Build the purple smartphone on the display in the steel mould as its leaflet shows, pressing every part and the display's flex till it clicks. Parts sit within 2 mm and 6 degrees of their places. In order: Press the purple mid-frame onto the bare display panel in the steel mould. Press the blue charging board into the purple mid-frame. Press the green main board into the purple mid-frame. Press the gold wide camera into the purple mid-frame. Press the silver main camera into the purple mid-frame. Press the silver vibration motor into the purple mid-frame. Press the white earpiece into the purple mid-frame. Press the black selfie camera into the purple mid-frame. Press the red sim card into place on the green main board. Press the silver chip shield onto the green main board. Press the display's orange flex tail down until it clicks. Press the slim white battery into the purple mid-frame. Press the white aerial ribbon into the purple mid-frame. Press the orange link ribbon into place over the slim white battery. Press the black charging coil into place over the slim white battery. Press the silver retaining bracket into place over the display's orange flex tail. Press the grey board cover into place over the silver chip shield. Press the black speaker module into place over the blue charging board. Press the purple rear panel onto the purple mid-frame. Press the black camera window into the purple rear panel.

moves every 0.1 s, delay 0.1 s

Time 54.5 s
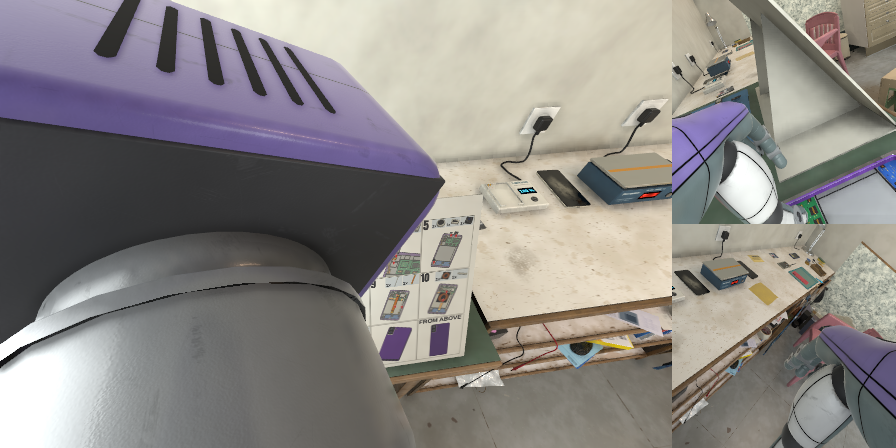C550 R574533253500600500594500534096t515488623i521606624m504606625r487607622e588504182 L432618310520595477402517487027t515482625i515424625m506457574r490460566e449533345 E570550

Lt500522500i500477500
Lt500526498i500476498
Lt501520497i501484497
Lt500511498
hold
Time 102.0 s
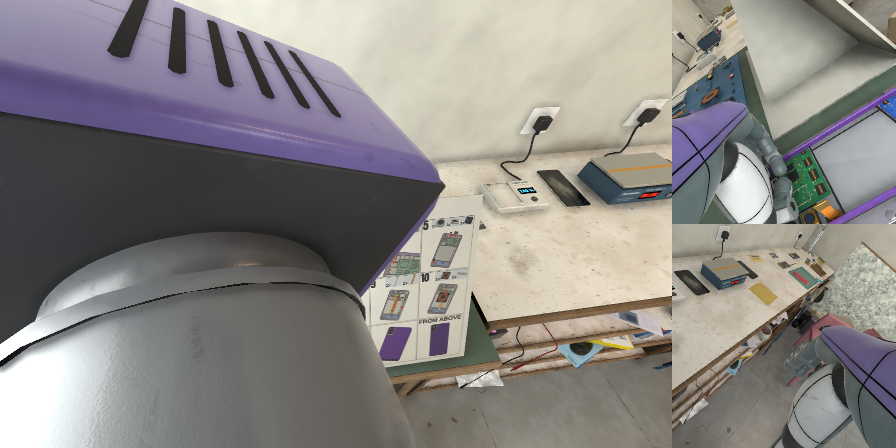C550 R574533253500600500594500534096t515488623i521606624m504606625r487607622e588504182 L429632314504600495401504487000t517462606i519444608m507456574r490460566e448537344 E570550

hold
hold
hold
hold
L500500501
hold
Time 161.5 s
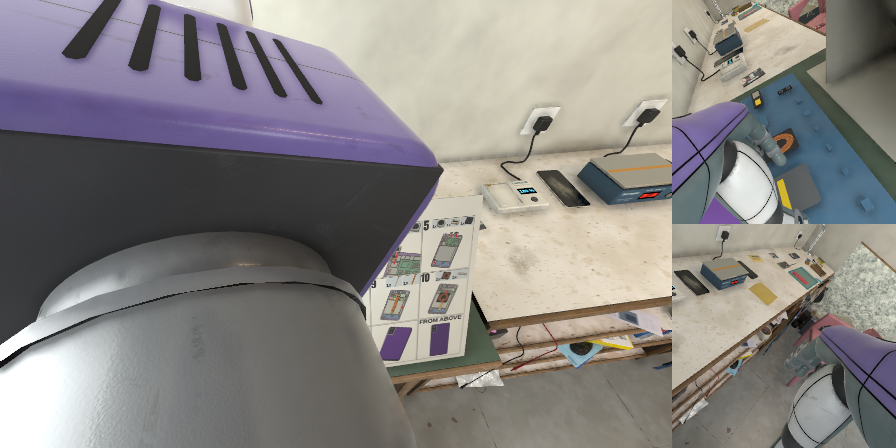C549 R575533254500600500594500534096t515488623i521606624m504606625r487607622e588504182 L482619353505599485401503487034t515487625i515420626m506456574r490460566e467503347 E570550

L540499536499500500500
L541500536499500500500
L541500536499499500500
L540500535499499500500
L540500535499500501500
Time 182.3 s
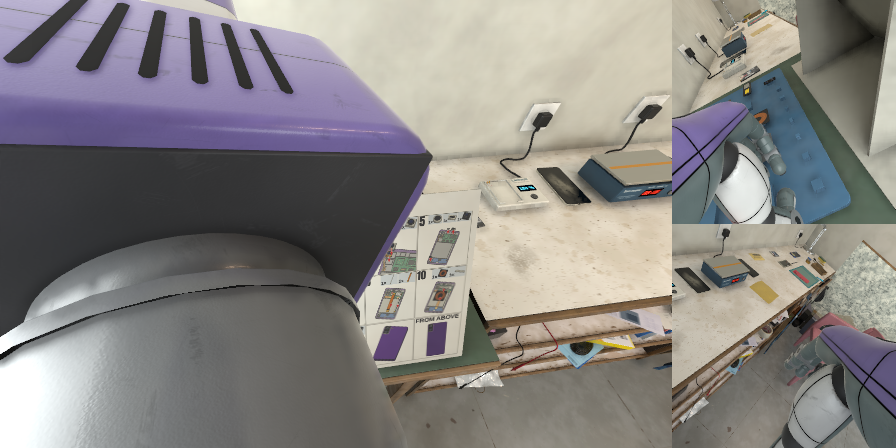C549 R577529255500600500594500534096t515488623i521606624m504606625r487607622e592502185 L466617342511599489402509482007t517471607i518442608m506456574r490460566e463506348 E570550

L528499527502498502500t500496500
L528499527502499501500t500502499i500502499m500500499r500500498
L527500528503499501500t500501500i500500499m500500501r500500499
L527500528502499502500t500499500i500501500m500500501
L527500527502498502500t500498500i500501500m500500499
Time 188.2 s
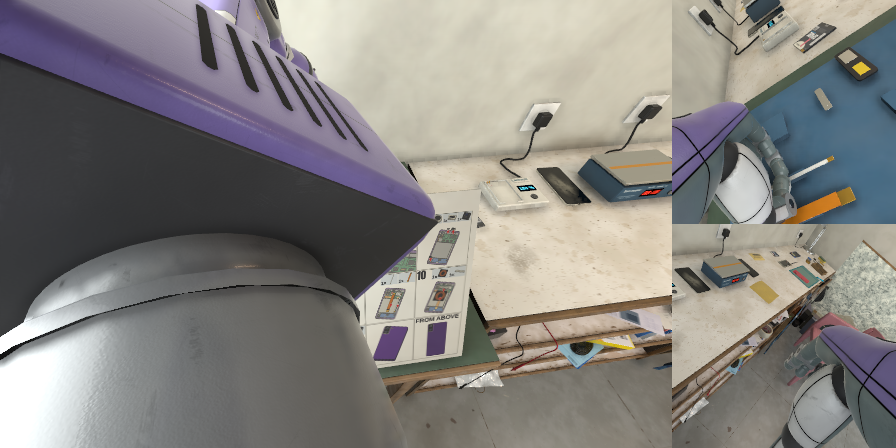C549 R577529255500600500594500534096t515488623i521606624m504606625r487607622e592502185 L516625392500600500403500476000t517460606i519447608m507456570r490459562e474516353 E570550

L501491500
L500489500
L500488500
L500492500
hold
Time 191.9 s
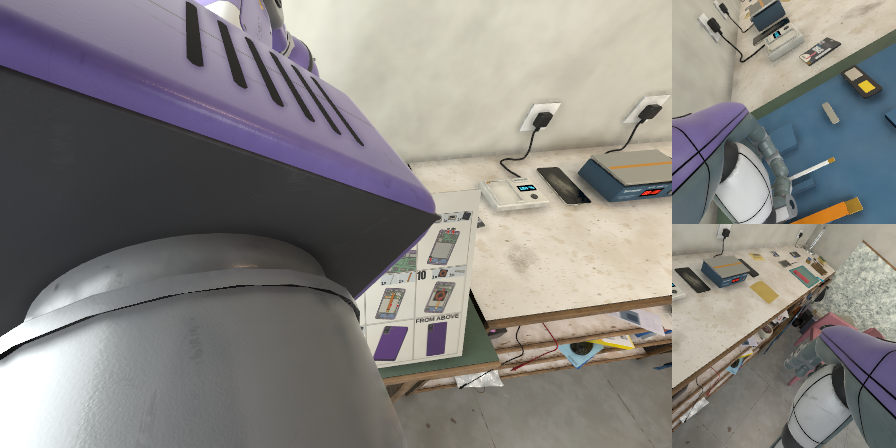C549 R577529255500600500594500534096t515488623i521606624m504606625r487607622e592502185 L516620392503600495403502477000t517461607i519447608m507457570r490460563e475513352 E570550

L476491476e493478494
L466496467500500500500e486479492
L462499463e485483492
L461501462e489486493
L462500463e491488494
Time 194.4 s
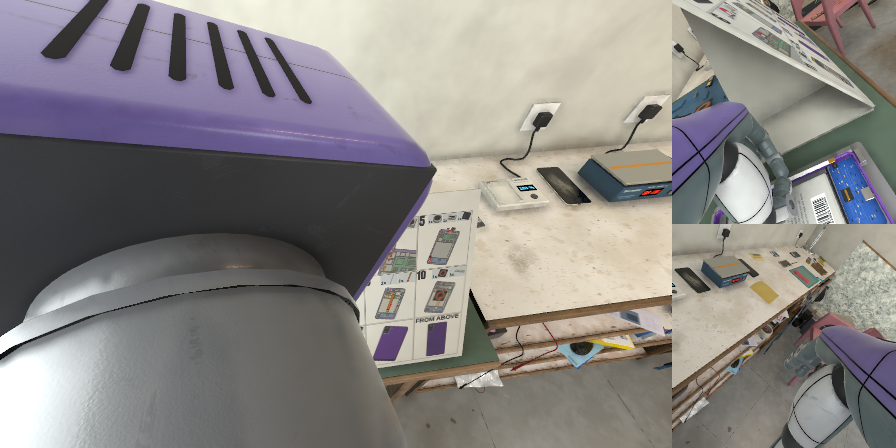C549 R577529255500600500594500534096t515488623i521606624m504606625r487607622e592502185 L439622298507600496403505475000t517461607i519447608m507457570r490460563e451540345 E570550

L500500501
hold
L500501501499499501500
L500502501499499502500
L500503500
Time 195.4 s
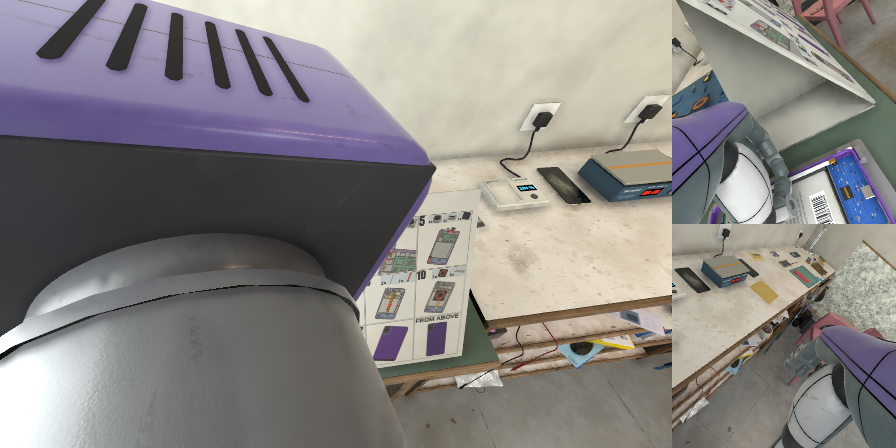C549 R577529255500600500594500534096t515488623i521606624m504606625r487607622e592502185 L439624298505600495403503474000t517461607i519447608m507457570r490460563e451539345 E570550

Lt500501500
hold
hold
Li499499500
hold
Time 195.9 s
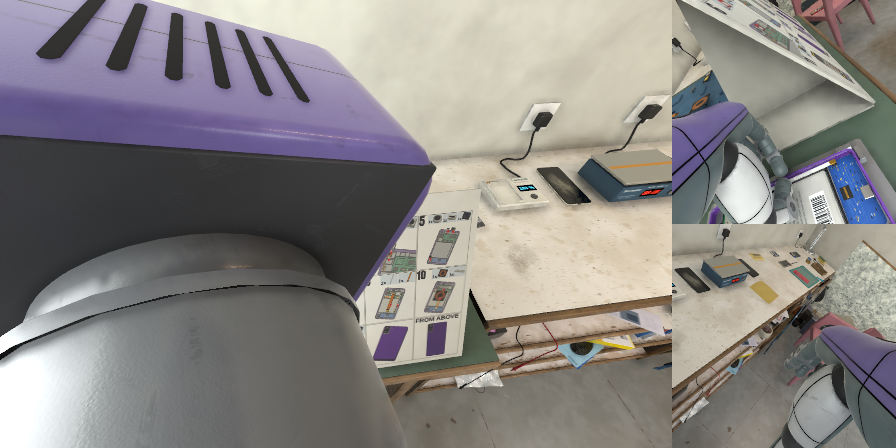C549 R577529255500600500594500534096t515488623i521606624m504606625r487607622e592502185 L439624298505600495403503474000t517463607i519444608m507457570r490460563e451539345 E570550

hold
L501498497498501500500t500502500i500497500m500500501r500500501
L502496494496503500500t500503500m500500502r500500502
L504497489493504499500
L505499485492505499500m500500502r500500502
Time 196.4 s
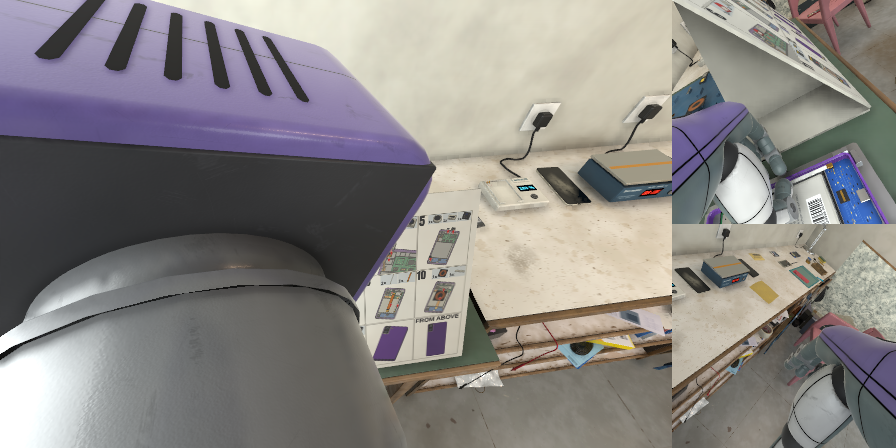C549 R577529255500600500594500534096t515488623i521606624m504606625r487607622e592502185 L440623297504600492403503476000t517464607i518441608m507457571r490460564e451538345 E570550

L506500483492505500500m499500502
L506501483492505500500
L504503488493504500500
L502505493494504500500
L501504497
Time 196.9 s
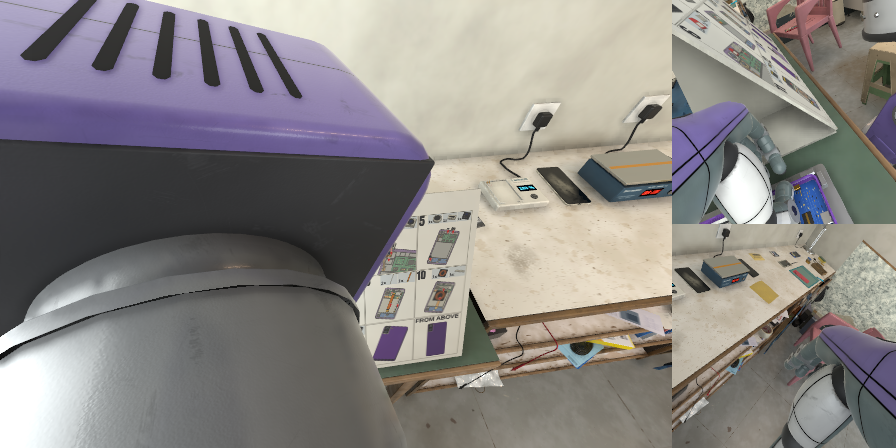C549 R577529255500600500594500534096t515488623i521606624m504606625r487607622e592502185 L442623288504597478401500485002t517466607i518440608m506457574r490460566e452537346 E570550

L501503499
L500503500499500500500
hold
hold
L501502500
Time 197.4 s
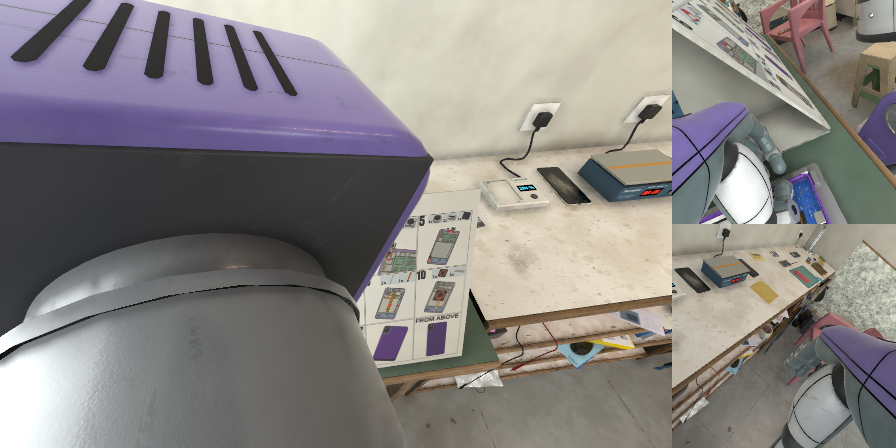C549 R577529255500600500594500534096t515488623i521606624m504606625r487607622e592502185 L442625287503597474401500487001t517465606i518440608m506457574r490460566e452538346 E570550

hold
hold
L501490503t500502501i499499500
L503480508t500503501
L508480525502499500500t500502500
L514487542503499500500
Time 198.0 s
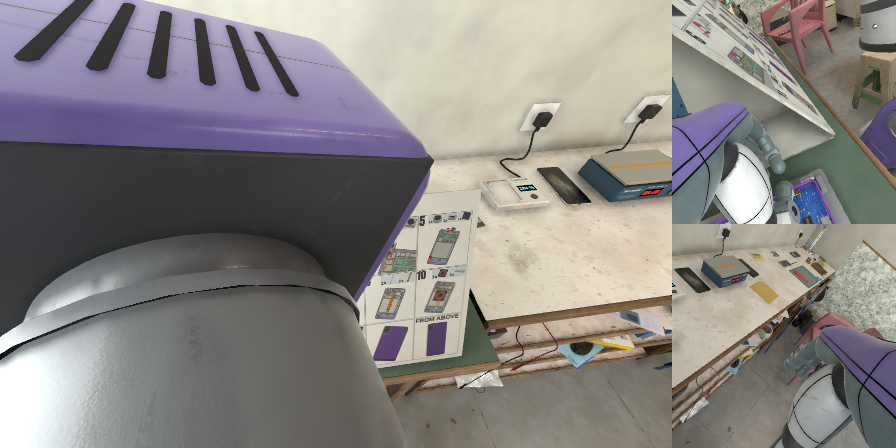C549 R577529255500600500594500534096t515488623i521606624m504606625r487607622e592502185 L443621288503597474401500487003t517466607i518440608m506457574r490460566e453533347 E570550

L519494549503499500500
L523498549503499500500t500499500
L527499548503499500500
L529499547503499500500
L530499545503499500500
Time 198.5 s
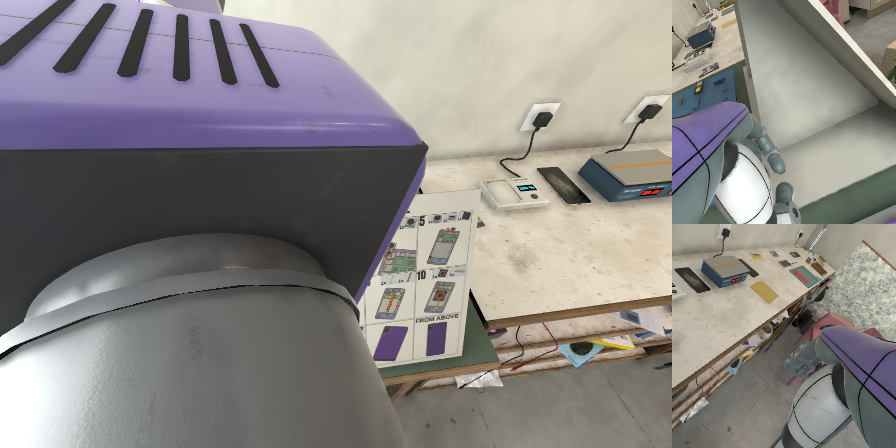C549 R577529255500600500594500534096t515488623i521606624m504606625r487607622e592502185 L454617314503598480401500485004t517467606i518440608m506457574r490460566e460511348 E570550

L531499546503498500500
L531500545503498500500
L531500545504499500500
L532500545504499500500
L532499545503499500500
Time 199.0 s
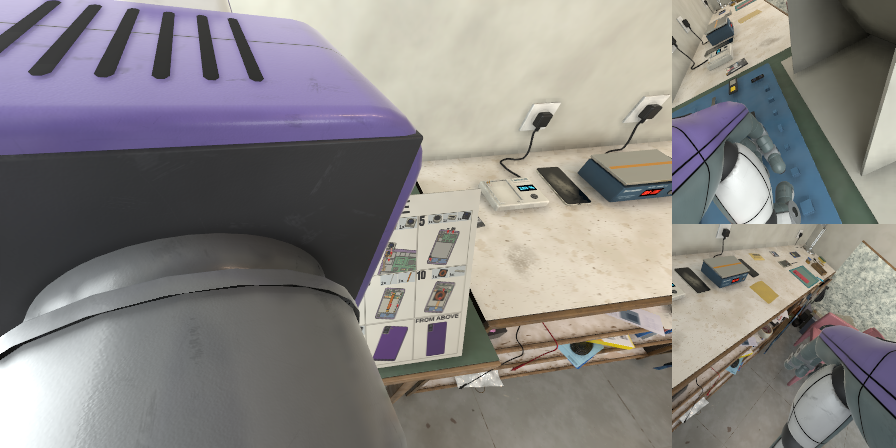C549 R577529255500600500594500534096t515488623i521606624m504606625r487607622e592502185 L471617339503599485401500483003t517466606i518440608m506457574r490460566e463500347 E570550

L532499545503499500500
L531500545504499501500
L530500544504499501500e509504504
L531499544503499500500
L532500545503498500500
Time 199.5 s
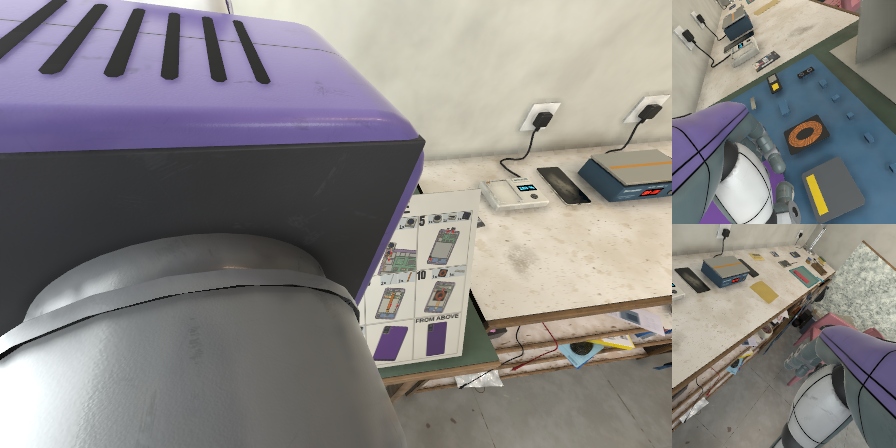C549 R577529255500600500594500534096t515488623i521606624m504606625r487607622e592502185 L489617364502600491402500481003t517466606i518440608m506457574r490460566e467500347 E570550

L532501546504498500500
L529504543504499500500
L526508538503499500500
L517512524502499500500
L507514511
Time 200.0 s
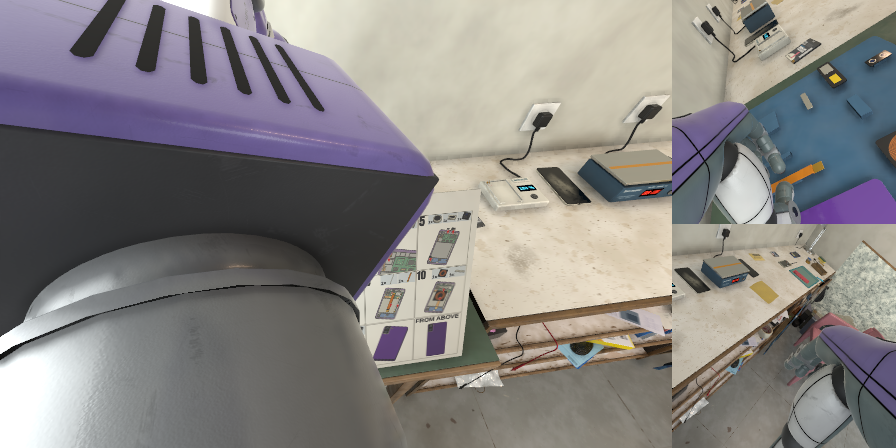C549 R577529255500600500594500534096t515488623i521606624m504606625r487607622e592502185 L505619388502600495402501479003t517466606i518440608m506457574r490460566e471509351 E570550

L501509503
hold
L500500500501500500500
hold
hold
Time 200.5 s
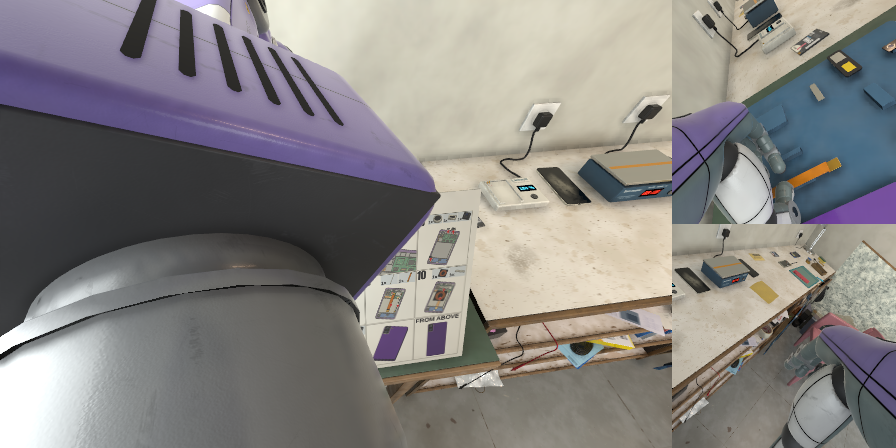C550 R576538255500600500594500534096t515488623i521606624m504606625r487607622e591511186 L506631391502600497402501478003t517466606i518440608m506457574r490460566e469522352 E570550

L501503499
L502505500
L501506500
L500506500
L500505500
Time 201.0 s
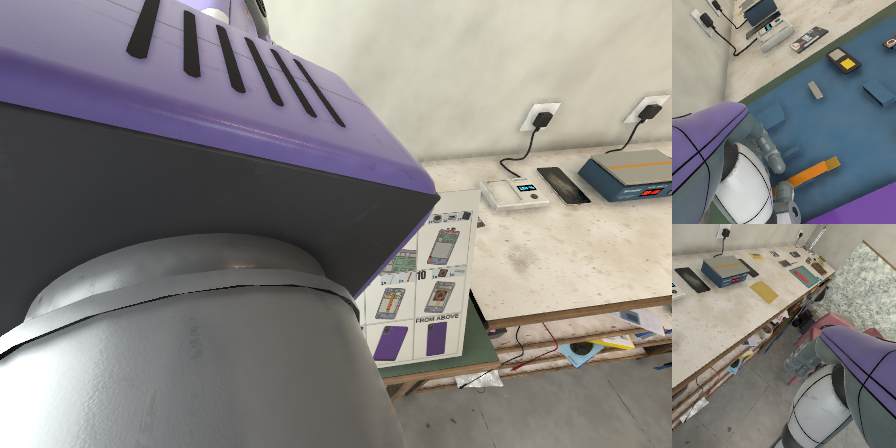C549 R577529255500600500594500534096t515488623i521606624m504606625r487607622e592502185 L508624391501600497402501479003t517466606i518440608m506457574r490460566e470516352 E570550

hold
L500501500
Lt500498500i500504500
Lt500496500i501506500
hold
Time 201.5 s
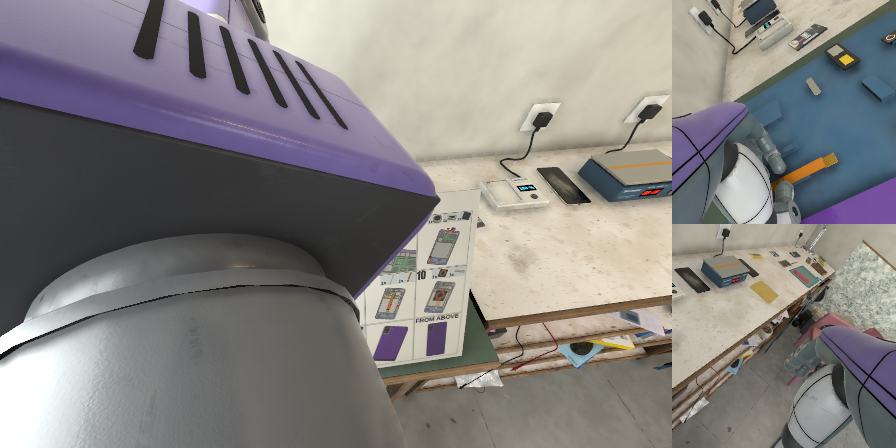C549 R577529255500600500594500534096t515488623i521606624m504606625r487607622e592502185 L508626391502600497402501479002t517466607i518441609m506457574r490460566e469517352 E570550

Lt500497500i501506499
Lt500502499i500502498
Lt500500498i500503498m500500499r500500498
Li500502498m500500497r500500497
Lt500498499
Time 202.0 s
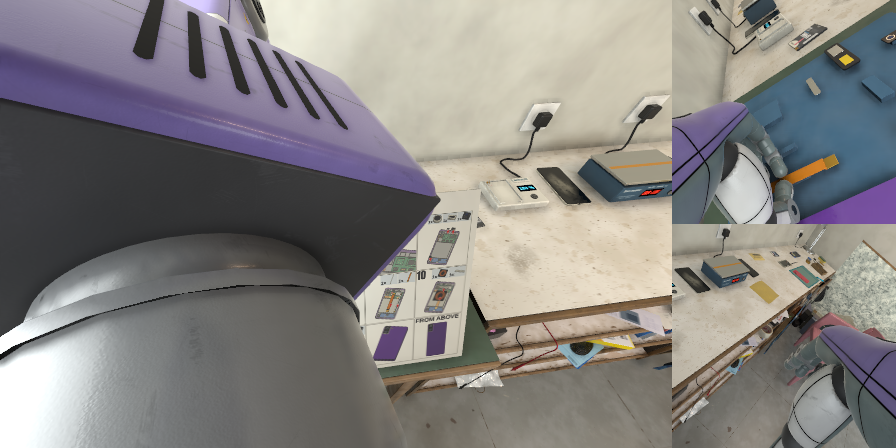C549 R577529255500600500594500534096t515488623i521606624m504606625r487607622e592502185 L508626391501600497402501479000t517465606i519445608m506457573r490460565e469517352 E570550

Lm500500497r500499498
Lr500499498
hold
hold
L500499500
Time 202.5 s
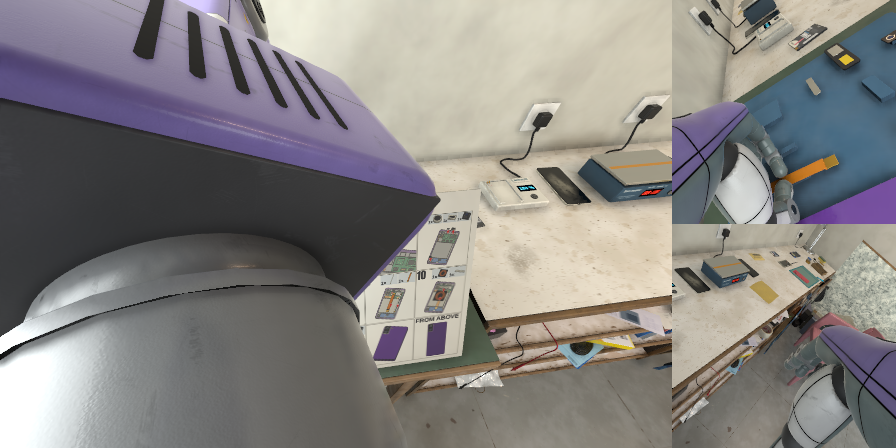C549 R577529255500600500594500534096t515488623i521606624m504606625r487607622e592502185 L508626391502600497402501479000t517465606i519445608m506457570r490459562e469517352 E570550

L500498500
L501495500
L501491500
L500488500
L500488500
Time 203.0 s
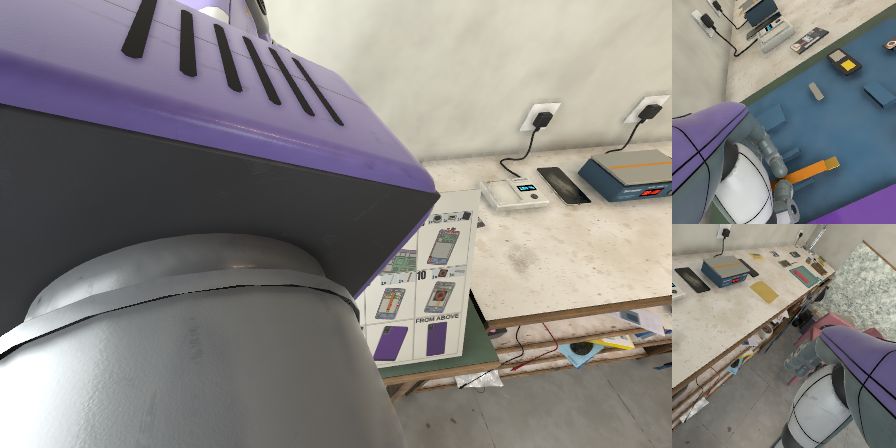C549 R577529255500600500594500534096t515488623i521606624m504606625r487607622e592502185 L508623391502600497402501479000t517465606i519445608m506457570r490459561e470515352 E570550

L500492500
hold
hold
L496496496
L492491491
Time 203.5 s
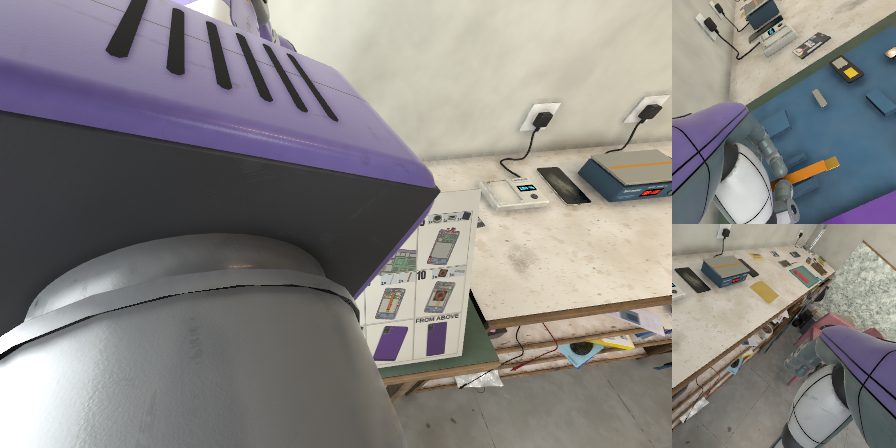C549 R577529255500600500594500534096t515488623i521606624m504606625r487607622e592502185 L508620391502600497402501479000t517465606i519445608m506457570r490459561e471512352 E570550

L485492482
L478496475
L474498471
L474499471e494488495
L475500471499499500500e496490496
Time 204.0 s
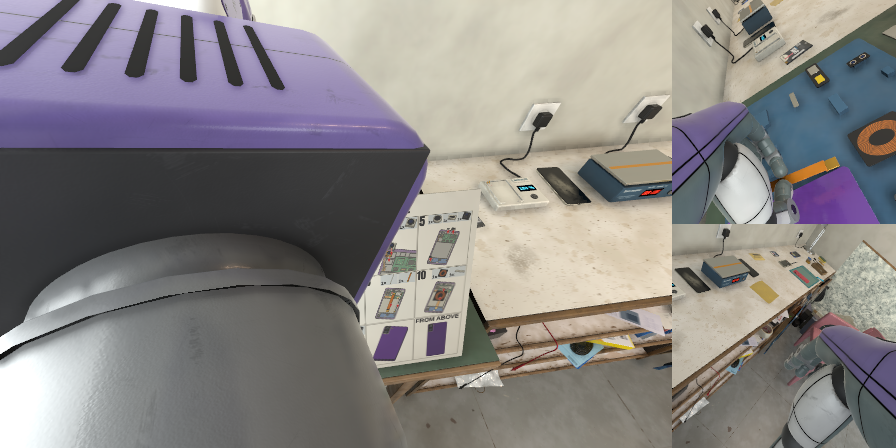C549 R577529255500600500594500534096t515488623i521606624m504606625r487607622e592502185 L497617379502600497402501479000t517465606i519445608m506457570r490459561e468503349 E570550

L475501471
L475501471
L475500471
L474500471
L474501471
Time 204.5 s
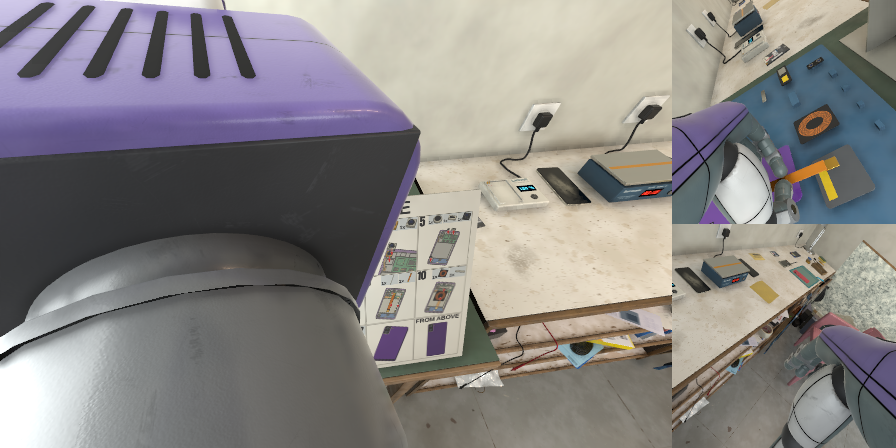C550 R573533254500600500594500534096t515488623i521606624m504606625r487607622e588506185 L479620363502600497403501478000t517465606i519445608m506457570r490459561e461502346 E570550

L475501471
L475500471
L476500472t501498499i500501500m500499499
L475501471
L475501471
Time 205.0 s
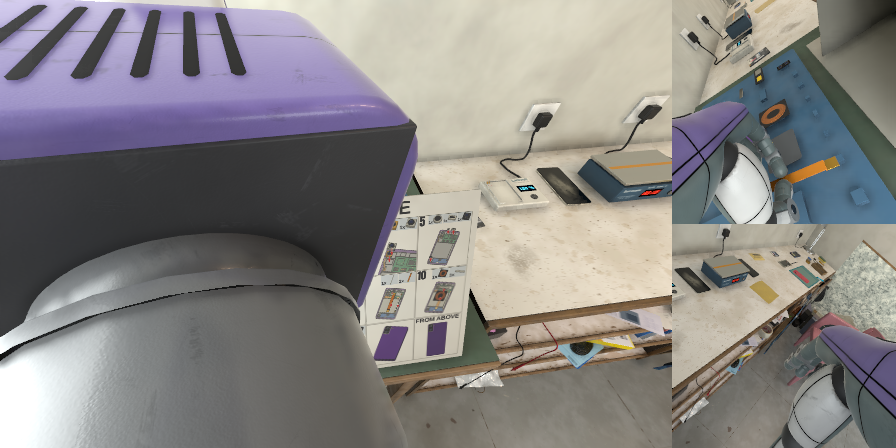C550 R573533254500600500594500534096t515488623i521606624m504606625r487607622e588506185 L465621347502600497403501478000t517465606i519445608m506456569r490459561e458502346 E570550

L474500471
L475500471500499500500
L476500471
L476501469
L477501470
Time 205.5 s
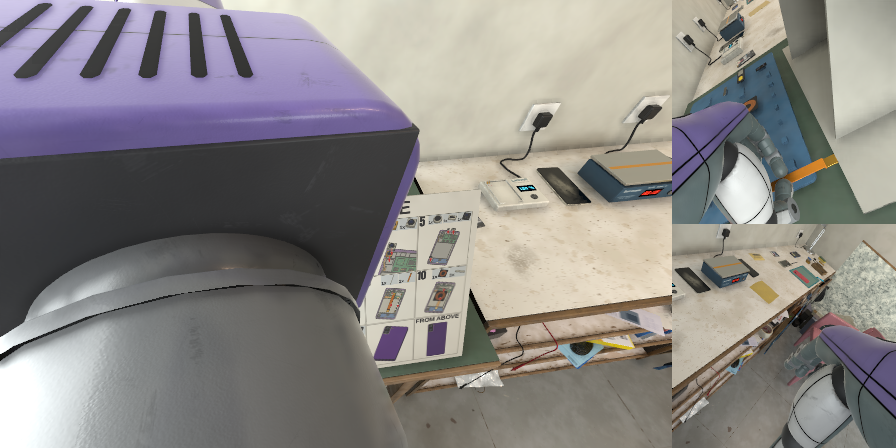C550 R573533254500600500594500534096t515488623i521606624m504606625r487607622e588506185 L451620331502600497403501477000t518464606i519445608m506456569r490459561e456508347 E570550

L478500470
L478500468
L478501467
L479501468
L480501469
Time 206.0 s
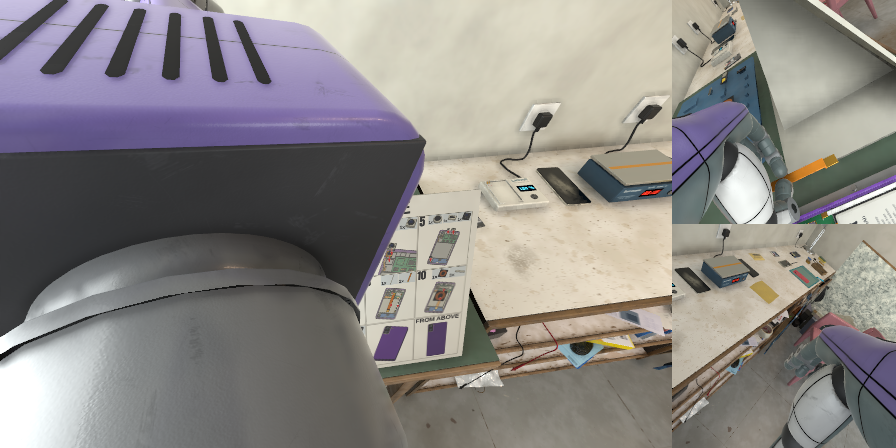C550 R573533254500600500594500534096t515488623i521606624m504606625r487607622e588506185 L439621313502600497403501477000t518464606i519445608m506456569r490459561e452522348 E570550

L480503468
L481507470
L483511474e486532490
L490513484e487519490
L496511494500499501500
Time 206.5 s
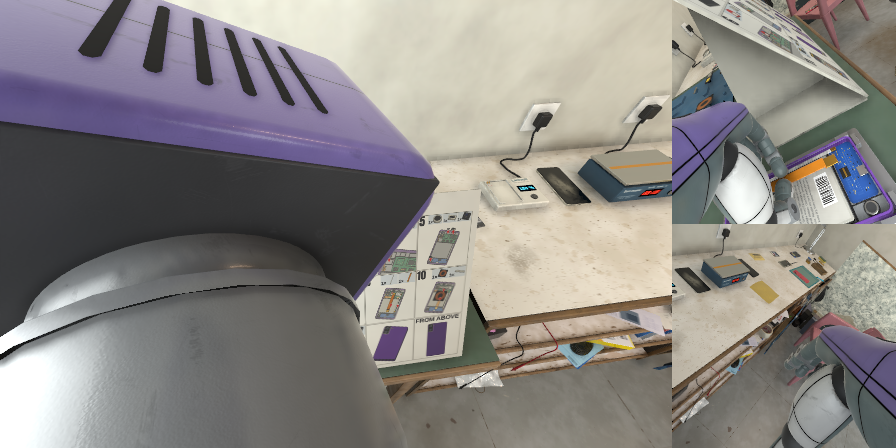C549 R577529255500600500594500534096t515488623i521606624m504606625r487607622e592502185 L433621298502600497403501477000t518464606i519445608m506456569r490459561e450538345 E570550

L501507500
L501503500
hold
hold
L499500501495504497500
L499501501491506494500
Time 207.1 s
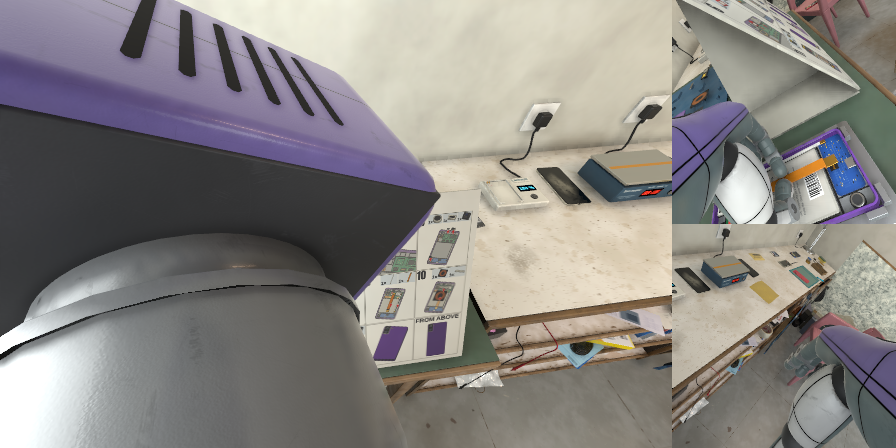C549 R577529255500600500594500534096t515488623i521606624m504606625r487607622e592502185 L433623297502600497403501476000t518464606i519445608m506456569r490459561e449541343 E570550

L499503501494504496500
L500504500
L500502500
hold
L500500500
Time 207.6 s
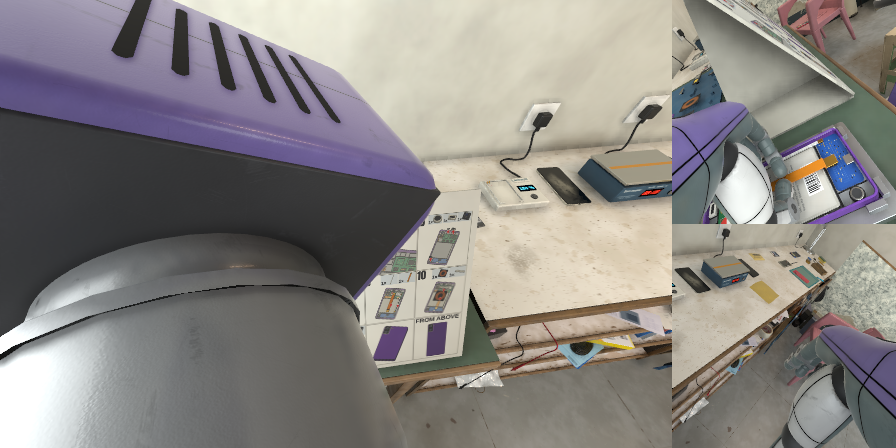C549 R577529255500600500594500534096t515488623i521606624m504606625r487607622e592502185 L433624297507599489402504482000t518464606i519445608m506456569r490459561e449541344 E570550

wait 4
Lt500499500i500501500
Lt500501500i500499500
Lt500502500i500498500
Lt500503500i500497500
Lt500503500i499497500
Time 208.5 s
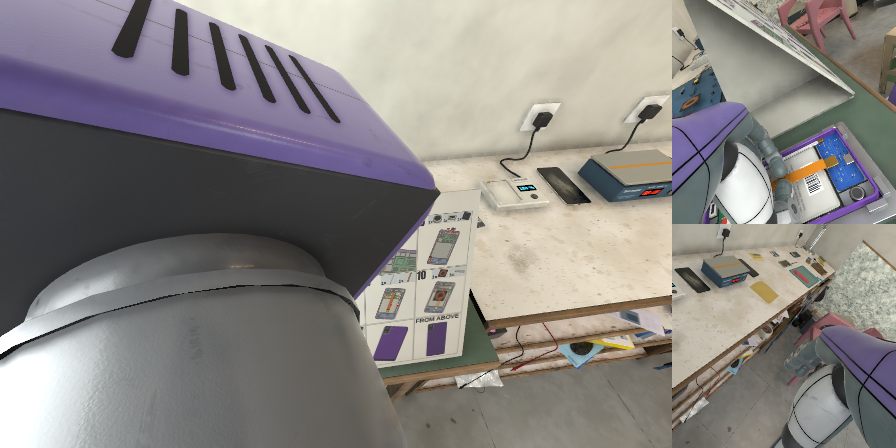C549 R577529255500600500594500534096t515488623i521606624m504606625r487607622e592502185 L433624297507599489402504482000t518465606i519444608m506456569r490459561e449541344 E570550

Li499496500
Lt500500501i499496499m500500502r500501502
Lm500501503r500501503
Li500499500m500501504r500501504
hold
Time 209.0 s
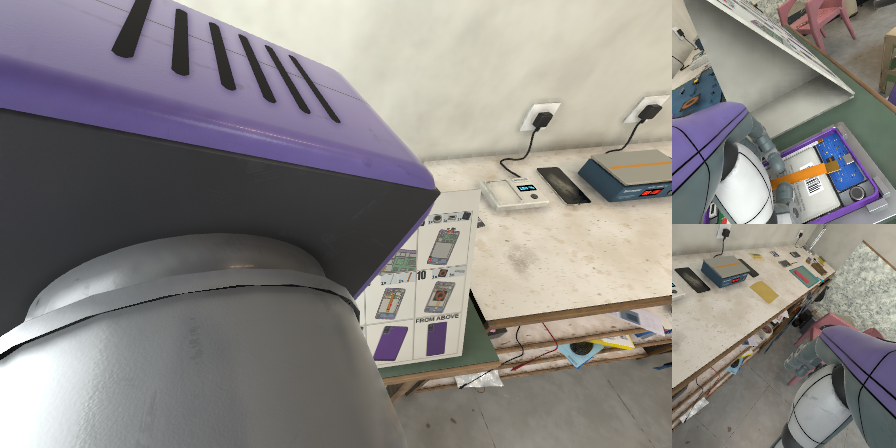C549 R577529255500600500594500534096t515488623i521606624m504606625r487607622e592502185 L433624297507599489402504482005t518467607i518439608m506456570r490460563e449541344 E570550

Lm500500502
Lm500499502
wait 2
L501500491501500501500
L502500482
L502500480501500501500
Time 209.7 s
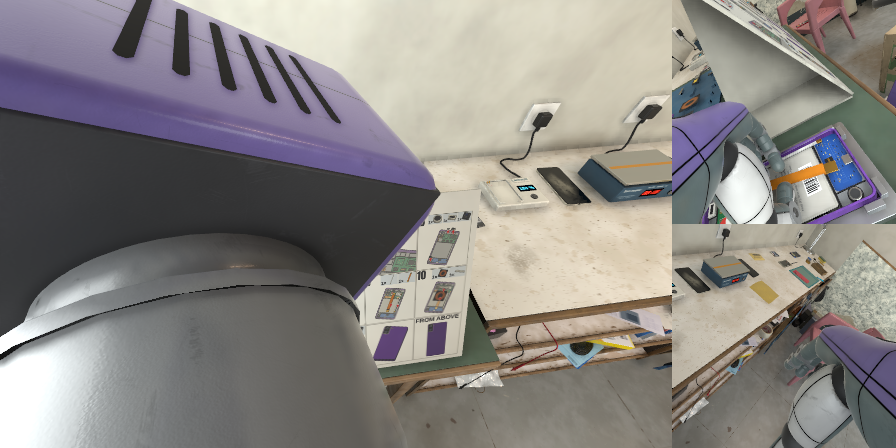C549 R577529255500600500594500534096t515488623i521606624m504606625r487607622e592502185 L433624296506599489402504482005t518467607i518439608m506456574r490460566e449541343 E570550

L501500483
L502500490
L503500497
L503501500
L502500501
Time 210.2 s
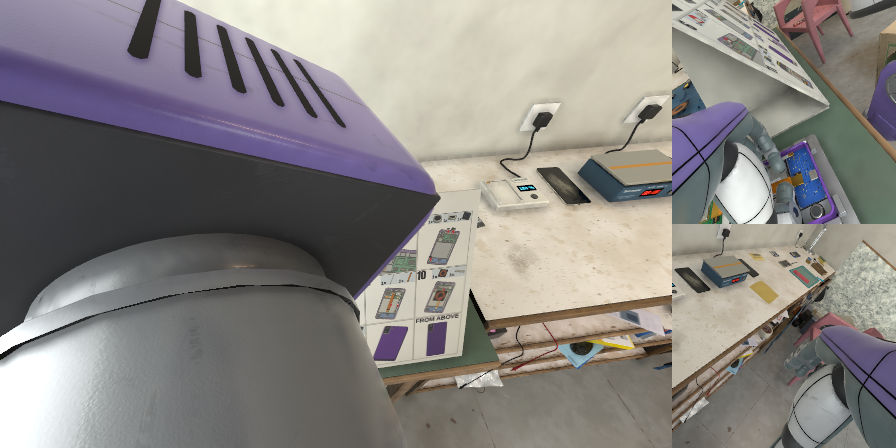C549 R577529255500600500594500534096t515488623i521606624m504606625r487607622e592502185 L434624289505599490402503482005t518467607i518439608m506456574r490460566e447544342 E570550

L502500501
L502500500
hold
hold
hold
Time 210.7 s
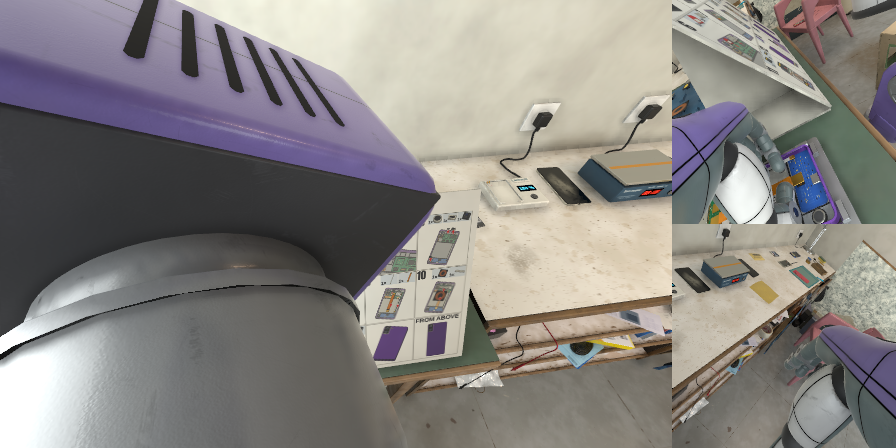C549 R577529255500600500594500534096t515488623i521606624m504606625r487607622e592502185 L435624289505599490402503482005t518467607i518439608m506456574r490460566e447544342 E570550

L499500501
L498499502
L498498504
L497497506
L494496509500501502500
L491496512501503505500
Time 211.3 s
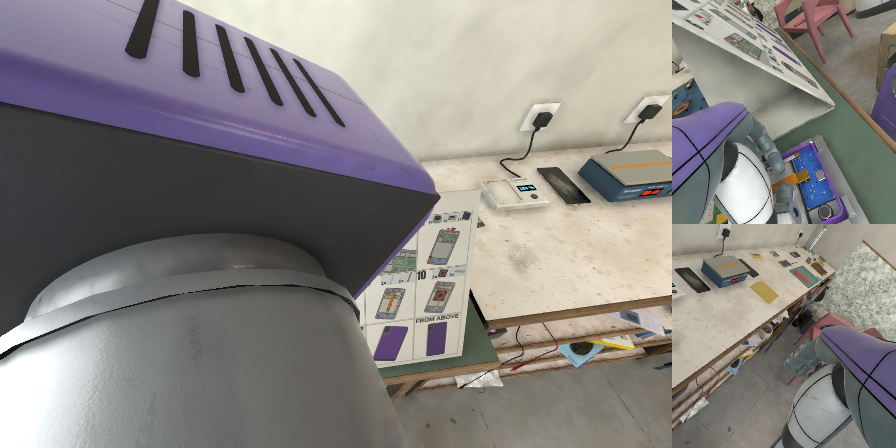C549 R577529255500600500594500534096t515488623i521606624m504606625r487607622e592502185 L434623290505599490402503482005t518467607i518439608m506456574r490460566e448543342 E570550

L489500513501504506500
L490503513500503505500
L493503509500502503500
L498502502
L500502500
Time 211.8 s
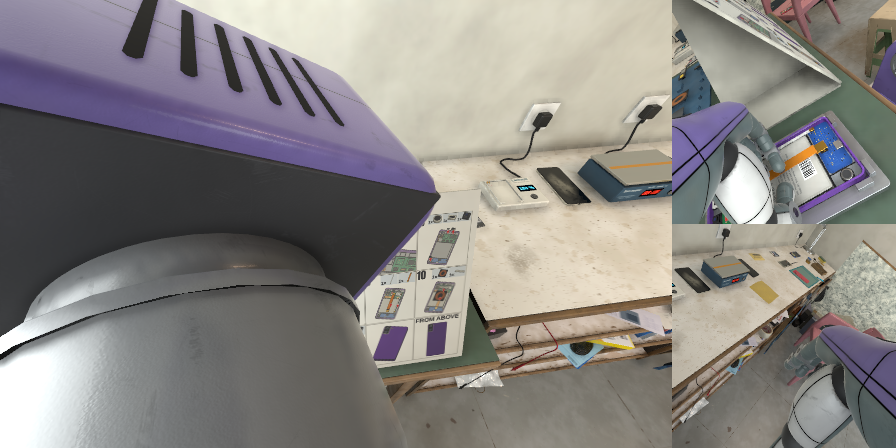C549 R577529255500600500594500534096t515488623i521606624m504606625r487607622e592502185 L429623297496599491401495487005t518467607i518439608m506456574r490460566e450538345 E570550

L500502500
L500502500
hold
hold
L500486499
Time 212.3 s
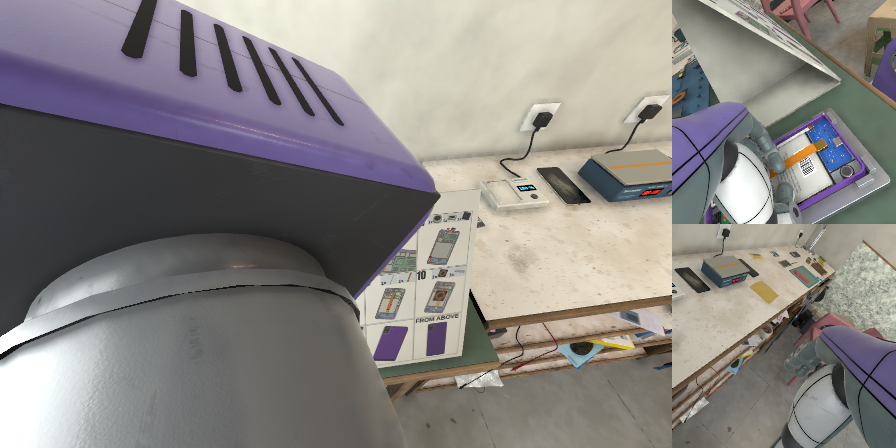C549 R577529255500600500594500534096t515488623i521606624m504606625r487607622e592502185 L429624297496600491401495487004t518467607i518439608m506456574r490460566e450538344 E570550

L500474499
L500480500
hold
hold
hold
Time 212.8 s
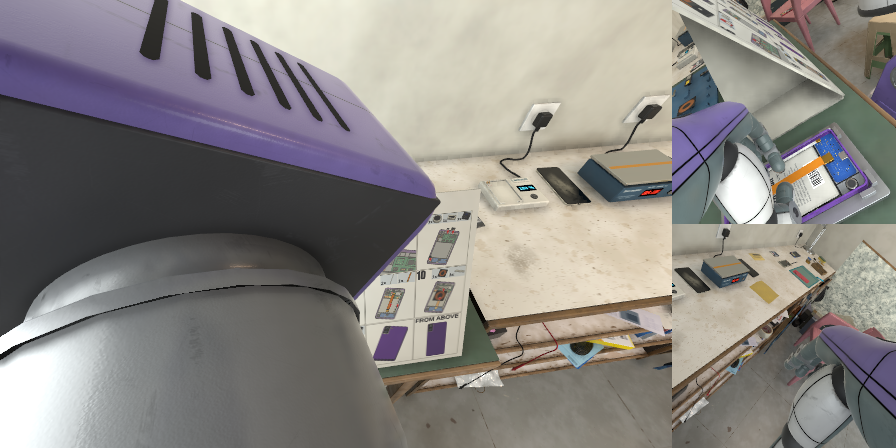C549 R577529255500600500594500534096t515488623i521606624m504606625r487607622e592502185 L429617296496599491401495487004t518467607i518439608m506456574r490460566e451534346 E570550

Lt500501501i500499502
Lt500507508i498490511
Lt500524517i496473517
Lt499537516i497464513
Lt499533509i499469505
Lt498524500i501483499
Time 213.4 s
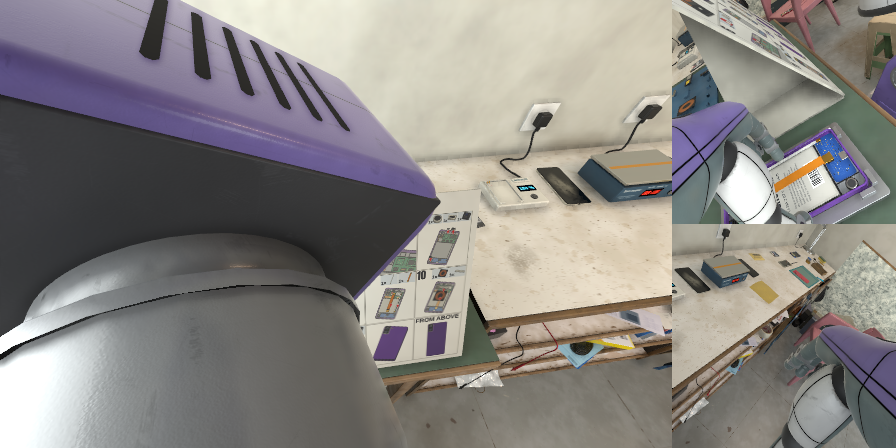C549 R577529255500600500594500534096t515488623i521606624m504606625r487607622e592502185 L429617296496600491401495487049t517495625i514407626m506456574r490460566e451534346 E570550

Lt498511498i501492498
hold
hold
Li500499500
L502496502t500490501i500512502
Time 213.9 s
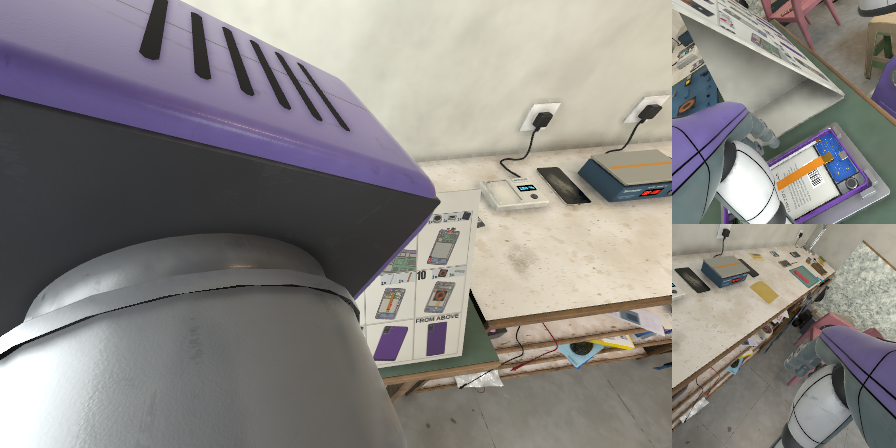C549 R577529255500600500594500534096t515488623i521606624m504606625r487607622e592502185 L429617296496600491401495487071t515512623i515395623m506456574r490460566e451534346 E570550

L506489507t500484501i500518502
L514488515499500500500t500485501i500516501
L524492526498500499500t500488500i500512500
L531496533498500499500t500487500i500512500
L533498535498500498500t500486500i500513500
